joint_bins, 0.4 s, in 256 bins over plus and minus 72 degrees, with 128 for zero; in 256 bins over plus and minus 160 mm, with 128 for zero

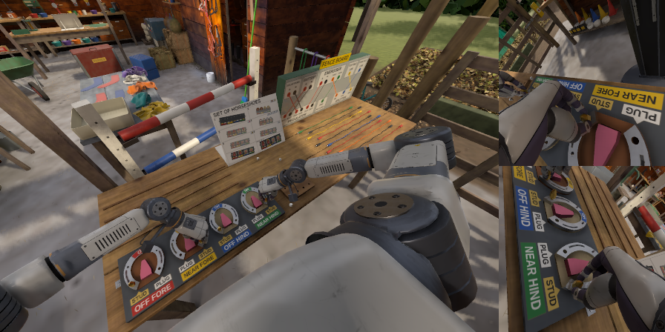R joints 41 79 -83 109 83 -20 -27, 398 -323 912, 0 -1 -100, 66 75 -1, 4, tips 16 33 124, 16 59 126, 7 45 63, -10 43 56, -22 42 51. L joints 61 23 -94 87 101 -61 -79, 394 -6 911, 0 0 -100, 67 74 0, 3, tips 16 -34 124, 17 -59 126, 6 -45 63, -10 -44 56, -22 -42 51. Torso joints 864. Base. Camera 115 -43 1573, 55 -37 -75, -55 -83 0

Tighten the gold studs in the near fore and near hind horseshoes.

98 127 157 138 52 119 221 0 128 128 128 128 128 128 128 128 128 128 128 128 128 128 128 131 119 125 118 133 111 102 0 128 128 128 128 128 128 128 128 128 128 128 128 128 128 128 128 128 128 128
